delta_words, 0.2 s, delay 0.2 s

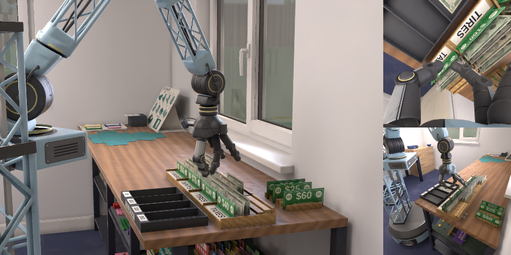R 55 386 1623, 1 100 4, 59 -4 80, 13, tips 0 -19 176, 30 125 157, 0 17 178, -30 125 157. Base. Camera 539, 0 15 99, 100 0 0

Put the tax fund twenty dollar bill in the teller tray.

R right 96 down 18 near 29 tipnear 6 cw 34 tipleft 8 open 1t500500500i500500501m500500500
